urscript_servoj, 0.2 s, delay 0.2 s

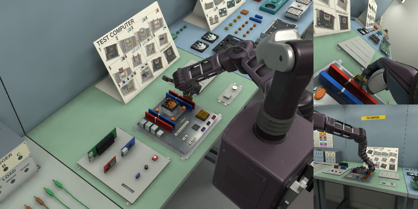R joints 77 38 -119 71 55 -71 133, 541 -334 44, 5 0 -100, 19 -98 1, 5, tips 14 30 104, 20 48 105, 5 48 104, -8 36 48, -19 35 43. Torso joints 797. Base. Camera -109 465 1043, 51 -48 -72, -68 -73 0
servoj([1.3494, 0.6676, -2.0844, 1.2360, 0.9623, -1.2371, 2.3230])
rq_move(239)
set_thumb([0.014, 0.030, 0.104])
set_index([0.020, 0.048, 0.105])
set_middle([0.005, 0.048, 0.104])
set_ring([-0.008, 0.036, 0.048])
set_little([-0.019, 0.035, 0.043])
set_torso([0.797])
set_base([0.000, 0.000, 0.0000])

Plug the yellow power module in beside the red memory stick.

servoj([1.3132, 0.6477, -2.0811, 1.1863, 0.9666, -1.2050, 2.3132])
rq_move(255)
set_thumb([0.022, 0.074, 0.070])
set_index([0.014, 0.022, 0.090])
set_middle([0.003, 0.025, 0.089])
set_ring([-0.008, 0.036, 0.047])
set_base([0.000, 0.000, 0.0001])
